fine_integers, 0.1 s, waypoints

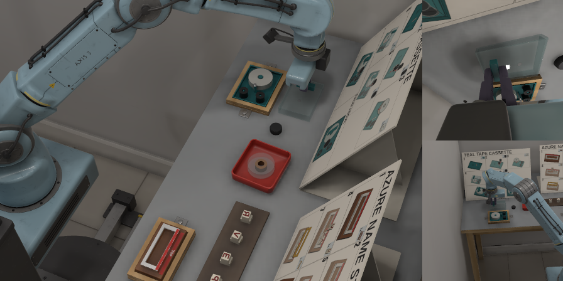R 448 -508 35, 0 -1 -100, -100 -1 0, 11. Camera -553 -801 1146, 55 29 -78, 41 -91 -6
44812,-50771,3531,22277,-22139,121,1077

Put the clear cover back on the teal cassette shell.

44755,-50203,6374,22224,-22184,53,574
